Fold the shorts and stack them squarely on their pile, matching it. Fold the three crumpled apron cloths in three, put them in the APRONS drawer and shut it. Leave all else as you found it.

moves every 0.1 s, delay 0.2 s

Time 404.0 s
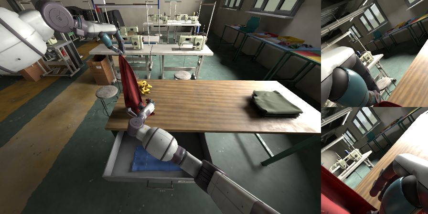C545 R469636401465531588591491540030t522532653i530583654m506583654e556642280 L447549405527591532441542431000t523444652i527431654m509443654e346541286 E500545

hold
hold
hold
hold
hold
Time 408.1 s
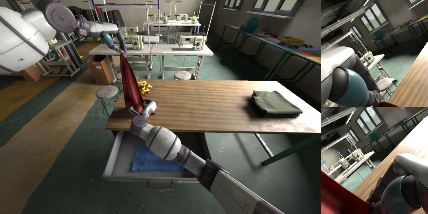C545 R474633401464534587589486543000t519548653i530560654m504559654e560641281 L449548405527590533442543430000t523444652i527431654m509443653e347541288 E500545

R540481505499495490500e546487504 L512496503501498499500
R540481505499495490500e546485504 L512496503501498500500
R540480505498495491500e546482503 L512497503501498500500
R540479505498494491500e545480503 L512496503501498500500
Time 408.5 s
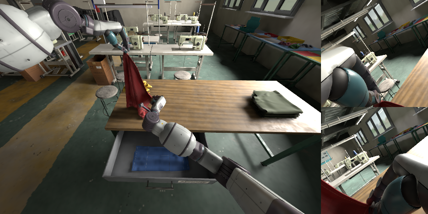C545 R490626403463540584584476549000t518548653i530560654m504559654e578637282 L454546406527590535445544429000t523444652i527431654m509443653e349540290 E500545

R539478505499494490500e545478502 L513496503501498499500
R539479505499495490500e544477502 L512496503501498499500
R538476505498495490500e543474502 L512496503501498499500
R537476505498495490500e542472501 L512496503501498500500
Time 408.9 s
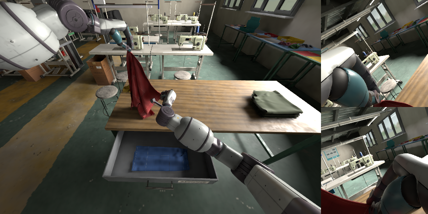C545 R506618404463547580576466555000t518549653i530560654m504559654e596629284 L459545408527589536447545428000t523444652i527431654m509443653e351540293 E500545

R537474505499494491500e541470500 L513496503501498500500
R537475505498494491500e541469499 L513496503501498500500
R536473505498494490500e539467499 L513497503501498499500
R535472504498494490500e537465498 L513496503501498499500
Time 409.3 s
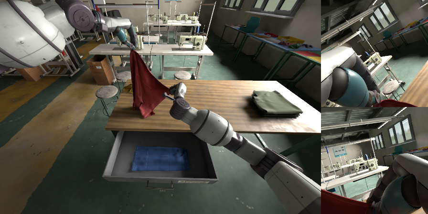C545 R521609406464554576566457561000t518549653i529560654m503560654e613618284 L464543409526589538449546427000t523444652i527431654m509443653e354539297 E500545

R534471504498495490500e535463497 L512496503501497500500
R533470504498495490500e533463497 L512496503501497500500
R533469505498494490500e531463496 L513496503
R533470505498494490500e530463494 L512496503501498499500
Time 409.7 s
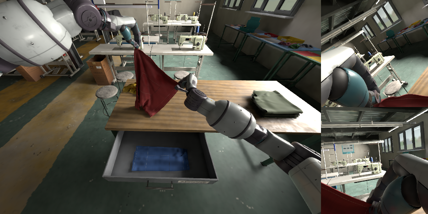C545 R536598408467561572555450567000t518549653i529560654m503560654e628604283 L469542410525588540452547426000t523444652i527431654m509443653e357539300 E500545

R531467505499494490500e528461494 L513495504502498499500
R530466505499494490500e525461494 L513495503502498500500
R529466505498494490500e523463494 L513497503501498500500
R528465505498494490500e520463494 L513495503501498499500
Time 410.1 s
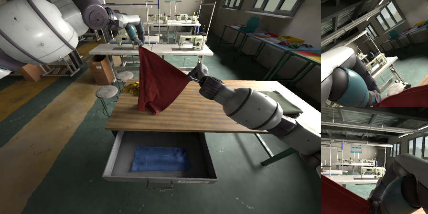C545 R549585410471567568541444572000t518549652i529560654m503560654e640589281 L475540412525587542455549426000t523444652i527431654m509443653e360538304 E500545

R527465504498494490500e518464494 L513496503501498499500
R526463505498494489500e516465494 L513495503501497499500
R525464505498494489500e513467495 L513496503501497500500
R524462505498494490500e511468496 L514495504501498500500
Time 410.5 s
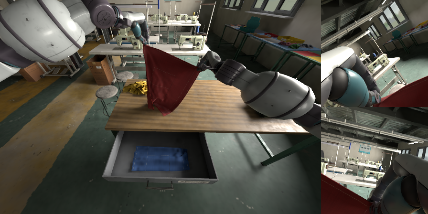C545 R560571411475572565527441576000t518550652i529560654m503560654e649574278 L480538413525586544457550425000t523444652i527431654m509443653e364538307 E500545

R522461504498494490500e509470497 L514496504501498500500
R520460505498494489500e507472499 L514497504501498499500
R518459505499494489500e504472501 L514495503502498499500t503469484i502522490m498504495
R518460505498494489500 L513496503501497500500
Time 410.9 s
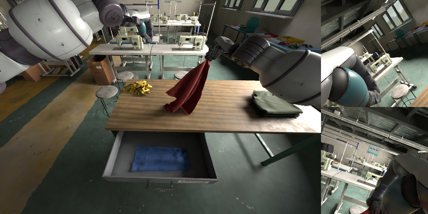C545 R570556413482577561511440579000t517550652i529560654m503560654e653561277 L486537415524586545460551424000t523444652i527431654m509443653e368537311 E500545

R515463504498494490500 L513496503501498500500
R513468503499495491500 L511497503501498499500t504476488i505519493m499502498
R510475503499496493500 L508499503t503483492i505514495m499500500
R507481503499498495500 L507498502501499500500t502491495i503509497m499497501
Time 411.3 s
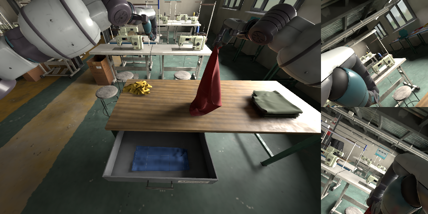C545 R578539415490581558494442581000t517550652i529560654m503561654e654549278 L492535416523585547463553423000t521442651i527430654m506443651e374537316 E500545

R503489501 Lt500499498i500504499m499495502
R501496500 Lt499506500i500499500m499493503
Lm499494503
hold
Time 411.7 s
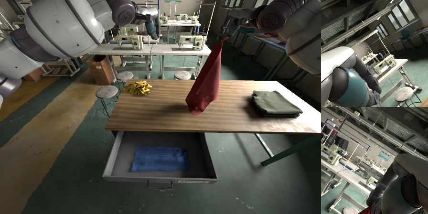C545 R580534416492582557490443582000t517550652i529560654m503561654e654547279 L493535417523585548464553423000t522444651i530430654m505441652e376537317 E500545

Lt500494498i500504499m500502499
Lt502479492i499514495m501507496
Lt504468485i499521490m502511494
Lt504475489i499517493m501508496
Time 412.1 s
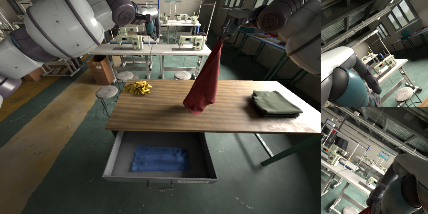C545 R580534416492582557490443581000t517550652i529560654m503561654e654547279 L493534417523585548464553424000t521444650i531431654m504438653e376537317 E500545

Lt502485493i499512495m501504498
Lt501493497i498507498m501501500
R500500500500499499500 Lt500500499i498503499m501498501
Lt499507502i499498501m500497502
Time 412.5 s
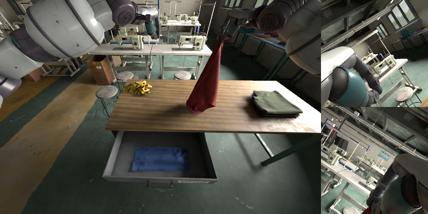C545 R580534416492582557490443581000t517550652i529560654m503561654e654547279 L493534417523585548464553424000t522440649i532431654m505440652e376537317 E500545

R500500500500500500500 Lt498507502i499498501m500497502
Rt509535484 Lt499506501
hold
Lt499499499i500503499m500500499
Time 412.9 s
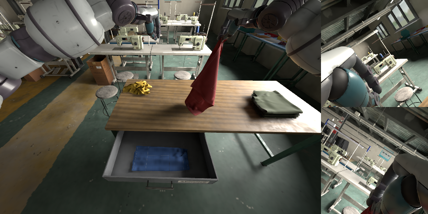C545 R580534416492582557490443581000t517550652i529560654m503561654e654547279 L493535417523585548464553424000t521446651i531428655m505437654e376537317 E500545

Lt501484494i499512495m500505497
Lt503472487i499520491m501509494
Lt504472486i499519491m501510494
Lt503481491i499513495m501507497
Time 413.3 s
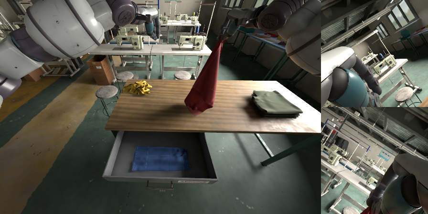C545 R580534416492582557490443581000t517551652i530560654m503561654e654547279 L493535417523585548464553424000t521444650i531432654m505437654e376537317 E500545

Lt501490495i498508497m501503499
Lt500497498i498503499m501500500
Lt499504501i499499501m500498501
Lt498508502i499496501m500497501
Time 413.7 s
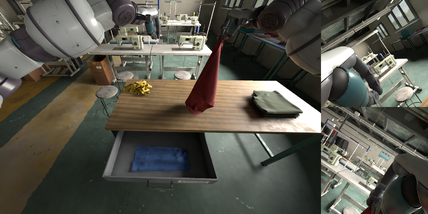C545 R580534416492582557490443581000t517551652i530560654m503561654e654547279 L493535417523585548464553424000t521441649i532432654m505439653e376537317 E500545

hold
hold
Lt499503501
Lt500492497i499507498m500503499
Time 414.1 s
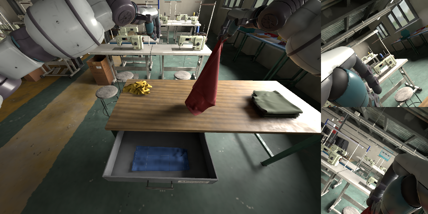C545 R580534416492582557490443581000t517551652i530560654m503561654e654547279 L493534417523585548464553424000t520447650i531428655m505436654e376537317 E500545

Lt500509502i499501501m500499501
Lt500507502i500503501
Li500503501
Lt500502501
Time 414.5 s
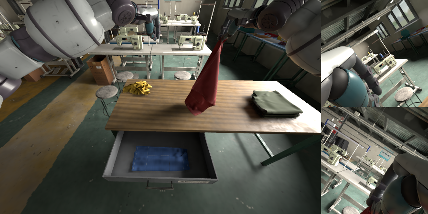C545 R580534416492582557490443581000t517551652i530560654m503561654e654547279 L493535417523585548464553424000t520450651i530431655m505436655e376537317 E500545

Li499503499
Lt501499500m500500499
hold
Lt501498501
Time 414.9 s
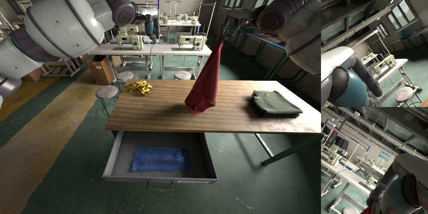C545 R580534416492582557490443581000t517551652i530560654m503561654e654547279 L493535417523585548464553424000t519455652i530435655m505435655e376537317 E500545

Li500501500
Lt501498500m501500500
Lt501496500
Lt502486495i499509496m501505498
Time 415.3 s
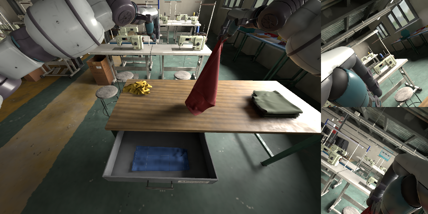C545 R580534416492582557490443581000t517551652i530560654m503561654e654547279 L493535417523585548464553424000t520453653i530435655m505435654e376537317 E500545

Lt504474489i499518492m501509496
Lt504473488i499519491m501509496
Lt503482492i499514494m500505498
Lt502490496i499508497m499502499
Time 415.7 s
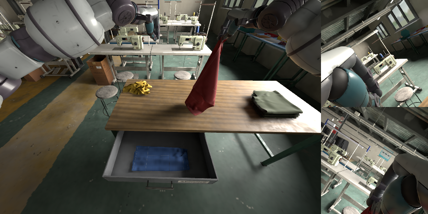C545 R580534416492582557490443581000t517551652i530560654m503561654e654547279 L493535417523585548464553424000t521448652i530437654m506439653e376537317 E500545

Lt501497498i500503498m499499500
Lt500503500i501500500m500497501
Lm500498501
hold
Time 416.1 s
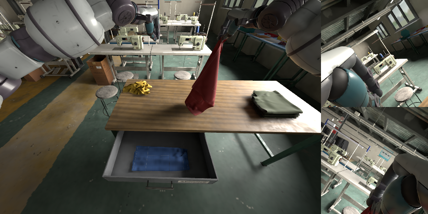C545 R580534416492582557490443581000t517551652i530560654m503561654e654547279 L493534417523585548464553424000t520449651i531436654m506438653e376537317 E500545

hold
Lt502486495i499509496m500504498
Lt504473488i498518491m501509495
Lt505468484i498521489m501511494
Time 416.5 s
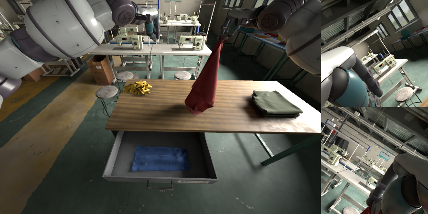C545 R580534416492582557490443581000t517551652i530560654m503561654e654547279 L493535417523585548464553424000t520451652i531436654m506437654e376537317 E500545

Lt504477490i498515493m501507497
Lt502486494i498509496m501504498
Lt502493497i498504498m501501499
Lt500502500i496497501m500499500
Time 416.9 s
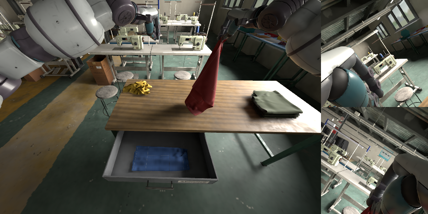C545 R580534416492582557490443581000t517551652i530560654m503561654e654547279 L493535417523585548464553424000t520445650i535441652m506439653e376537317 E500545

Lt500507501i498495502m499498501
Lt500507501
Li500497501
Lt501495499i500504499m500502500
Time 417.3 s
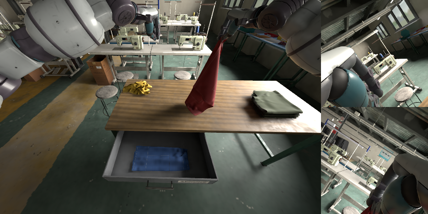C545 R580534416492582557490443581000t517551652i530560654m503561654e654547279 L493534417523585548464553424000t519449650i532436654m505437654e376537317 E500545

Lt503479493i499514494m501507497
Lt505468486i498522489m501511494
L501503500499500499500t500510503i500489502m499490501
L504510499498499496500t501516503i502484502m500489501
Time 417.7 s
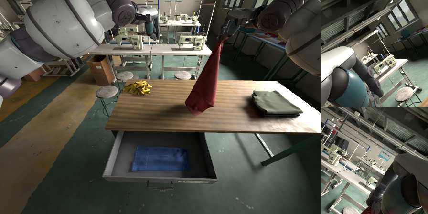C545 R580534416492582557490443581000t517551652i530560654m503561654e654547279 L493535417523585548464553424000t520446649i533438654m505438654e376537317 E500545

L507518499497498493500t502520503i503482503m501484502
L511527499496498490500t501517502i501486501m501486501e501521501
L514534499495498487500t501512500i499489499m501487500e502527500
L516541498494498485500t501507501i499494499e503535500
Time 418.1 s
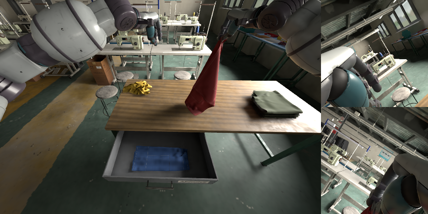C545 R580534416492582557490443581000t517551652i530560654m503561654e654547279 L496539416527585546469553421018t519462652i532421656m505424655e376540317 E500545

L517543498494497484500e505540499
L518547498493497483500i499500500m500499500e506545498
L518545497494497483500t501499500e508545496
L516547497493497483500e508548493
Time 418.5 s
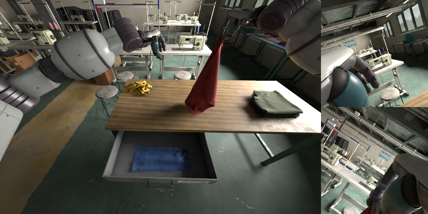C545 R580534416492582557490443581000t517551652i530560654m503561654e654547279 L504558415546580539485550415037t520471653i530413655m506414655e378558316 E500545

L516547497493496482500e510550491
L516548497493496482500i500501499
L517547497493496482500
L517546497493497482500t500499500
